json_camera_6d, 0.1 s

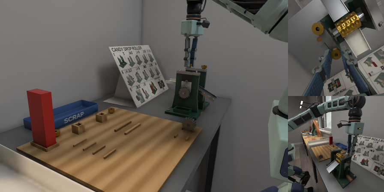R 213 -158 954, -3 96 28, -74 17 -65, 24. Base. Camera 312, 3 -96 -28
{"arm": {"position": [0.213, -0.158, 0.954], "rotation": [0.672, 0.224, -0.706, -0.740, 0.169, -0.651], "gripper": 0.024}, "base": [0.000, 0.000, 0.000]}

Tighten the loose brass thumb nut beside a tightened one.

{"arm": {"position": [0.211, -0.160, 0.954], "rotation": [0.678, 0.225, -0.700, -0.735, 0.170, -0.657], "gripper": 0.036}, "base": [0.000, 0.000, 0.000]}
